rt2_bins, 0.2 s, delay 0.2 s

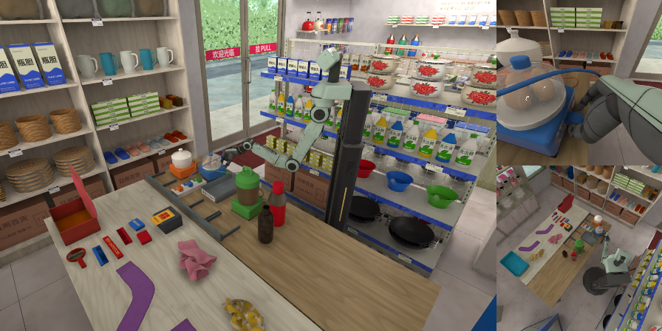R 727 -106 50, 43 35 -83, 65 -76 2, 21, tips 20 28 149, 20 85 150, 8 52 84, -13 50 76. Base. Camera 318 1627 1043, 11 -86 -49, -99 -12 -1

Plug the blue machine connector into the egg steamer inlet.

0 108 132 150 133 125 127 193 128 128 128 128 128 128 128 128 130 128 128 128 128 128 128
